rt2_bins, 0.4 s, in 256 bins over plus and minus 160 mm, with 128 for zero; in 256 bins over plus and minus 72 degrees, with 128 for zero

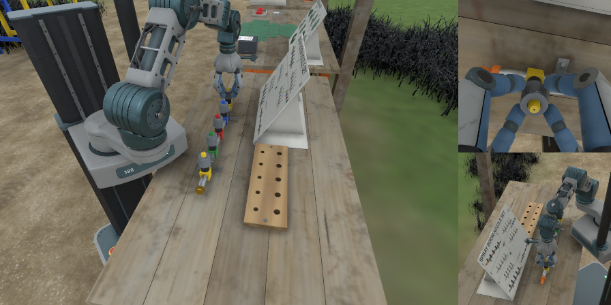R 16 466 98, 0 0 -100, 13 -99 0, 39, tips 0 -29 157, 29 0 158, 0 29 158, -29 0 158. Base. Camera 776 -108 588, -61 46 -65, 61 79 -2

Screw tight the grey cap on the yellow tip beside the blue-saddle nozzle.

0 128 128 128 128 128 128 231 128 132 128 123 128 128 128 124 128 128 128 127 128 128 128
